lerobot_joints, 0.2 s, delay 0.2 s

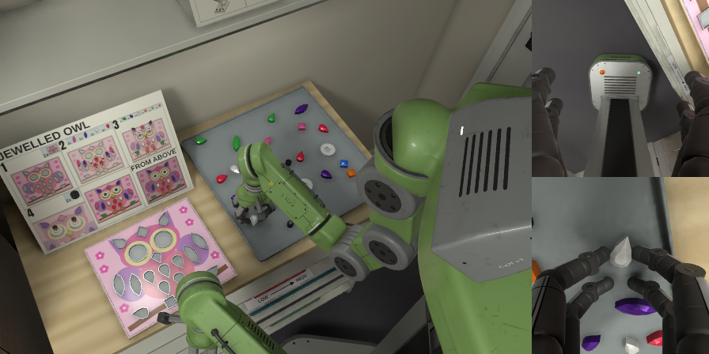R joints 34 -16 22 103 126 140 70, 336 -372 19, 0 0 -100, 93 36 0, 19, tips 18 -17 147, 18 18 147, -18 15 146, -18 -15 146. L joints -32 -33 86 57 124 142 -114, 389 6 135, 0 0 -100, 0 -100 0, 126, tips 18 74 147, 18 -74 147, -18 -74 147, -18 74 147. Torso joints 745. Base. Camera 291 284 1224, 2 -54 -84, -99 -11 5
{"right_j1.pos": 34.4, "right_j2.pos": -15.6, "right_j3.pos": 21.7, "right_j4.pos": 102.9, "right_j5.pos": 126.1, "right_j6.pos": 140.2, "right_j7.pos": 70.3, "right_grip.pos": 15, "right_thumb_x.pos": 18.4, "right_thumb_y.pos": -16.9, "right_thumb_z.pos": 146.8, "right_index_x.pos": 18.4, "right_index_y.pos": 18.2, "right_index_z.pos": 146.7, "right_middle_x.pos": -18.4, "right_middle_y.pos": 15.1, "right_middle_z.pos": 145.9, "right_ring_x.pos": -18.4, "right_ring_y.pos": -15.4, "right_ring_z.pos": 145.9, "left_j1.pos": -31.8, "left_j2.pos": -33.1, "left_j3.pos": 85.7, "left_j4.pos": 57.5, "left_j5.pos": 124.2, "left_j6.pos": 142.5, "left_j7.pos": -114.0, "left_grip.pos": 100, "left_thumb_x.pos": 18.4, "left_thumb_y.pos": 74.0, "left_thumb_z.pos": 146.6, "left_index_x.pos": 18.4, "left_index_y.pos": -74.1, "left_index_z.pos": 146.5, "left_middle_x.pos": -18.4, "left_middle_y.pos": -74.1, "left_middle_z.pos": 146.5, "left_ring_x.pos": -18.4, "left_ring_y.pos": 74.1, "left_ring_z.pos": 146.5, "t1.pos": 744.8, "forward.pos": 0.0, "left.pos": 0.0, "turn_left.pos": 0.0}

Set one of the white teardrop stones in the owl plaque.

{"right_j1.pos": 33.5, "right_j2.pos": -16.8, "right_j3.pos": 26.0, "right_j4.pos": 102.7, "right_j5.pos": 121.2, "right_j6.pos": 146.5, "right_j7.pos": 65.3, "right_grip.pos": 3, "right_thumb_x.pos": 18.4, "right_thumb_y.pos": -12.8, "right_thumb_z.pos": 144.9, "right_index_x.pos": 18.4, "right_index_y.pos": 12.3, "right_index_z.pos": 144.8, "right_middle_x.pos": -18.4, "right_middle_y.pos": 12.5, "right_middle_z.pos": 145.2, "right_ring_x.pos": -18.4, "right_ring_y.pos": -12.8, "right_ring_z.pos": 145.2, "left_j1.pos": -31.8, "left_j2.pos": -33.2, "left_j3.pos": 85.7, "left_j4.pos": 57.5, "left_j5.pos": 124.2, "left_j6.pos": 142.5, "left_j7.pos": -114.0, "left_grip.pos": 100, "left_thumb_x.pos": 18.4, "left_thumb_y.pos": 74.0, "left_thumb_z.pos": 146.6, "left_index_x.pos": 18.4, "left_index_y.pos": -74.1, "left_index_z.pos": 146.5, "left_middle_x.pos": -18.4, "left_middle_y.pos": -74.1, "left_middle_z.pos": 146.5, "left_ring_x.pos": -18.4, "left_ring_y.pos": 74.1, "left_ring_z.pos": 146.5, "t1.pos": 744.8, "forward.pos": 0.0, "left.pos": 0.1, "turn_left.pos": 0.0}
